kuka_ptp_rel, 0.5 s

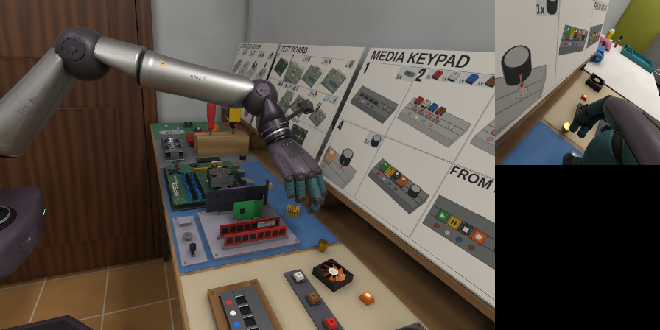R joints 2 46 -19 56 -25 57 82, 713 -230 81, 19 -4 -98, 15 -99 7, 29, tips 15 25 124, 24 69 126, 6 69 125, -10 40 66, -21 39 59. Torso joints 506. Base. Camera 404 -673 372, 34 86 -38, 94 -34 6

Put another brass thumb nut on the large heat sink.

PTP_REL {A1 6.10, A2 9.90, A3 2.97, A4 -16.04, A5 2.70, A6 8.24, A7 -11.74}
GRIP(29.7)
